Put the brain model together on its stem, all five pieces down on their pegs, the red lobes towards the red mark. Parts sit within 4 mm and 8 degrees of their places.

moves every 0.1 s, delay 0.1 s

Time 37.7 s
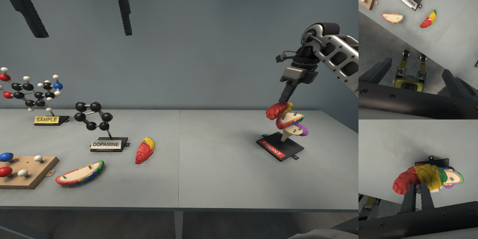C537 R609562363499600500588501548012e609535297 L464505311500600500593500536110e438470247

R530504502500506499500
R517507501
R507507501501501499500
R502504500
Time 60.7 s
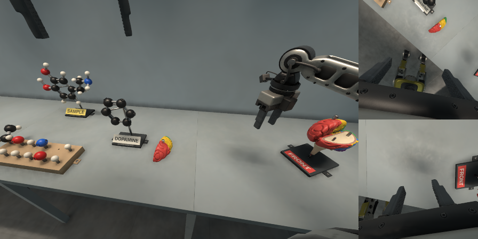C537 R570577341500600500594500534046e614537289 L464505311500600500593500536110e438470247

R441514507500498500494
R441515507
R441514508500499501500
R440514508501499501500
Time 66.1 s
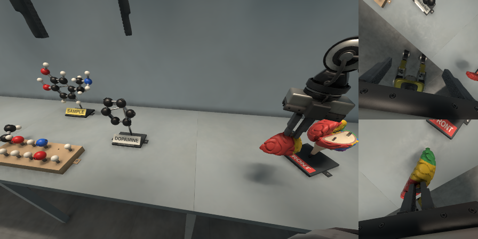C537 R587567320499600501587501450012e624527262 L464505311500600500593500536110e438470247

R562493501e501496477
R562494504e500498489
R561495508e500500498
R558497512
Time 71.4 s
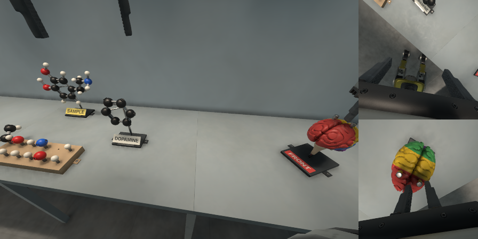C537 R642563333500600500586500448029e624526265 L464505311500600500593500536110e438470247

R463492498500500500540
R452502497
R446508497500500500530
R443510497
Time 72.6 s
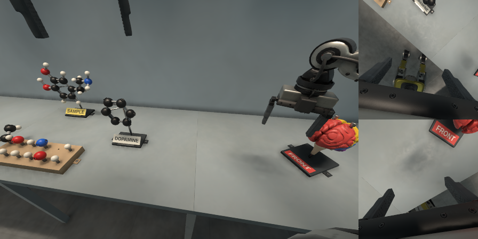C537 R585570329500600500586500448110e623528269 L464505311500600500593500536110e438470247

hold
hold
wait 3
R501499500
hold
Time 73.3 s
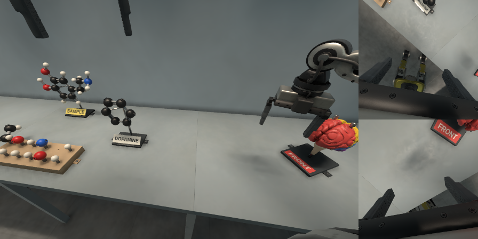C537 R584570329500600500586500448110e623528270 L464505311500600500593500536110e438470247

hold
hold
hold
hold
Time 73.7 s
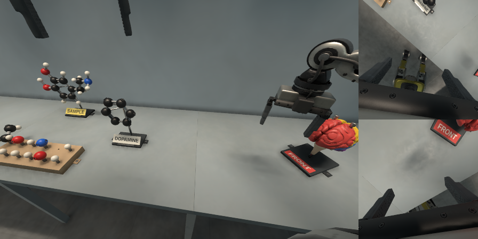C537 R584570329500600500586500448110e623528270 L464505311500600500593500536110e438470247

hold
hold
hold
hold
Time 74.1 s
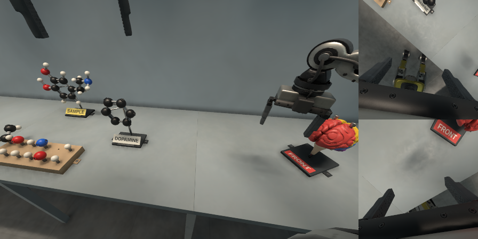C537 R584570329500600500586500448110e623528270 L464505311500600500593500536110e438470247

done
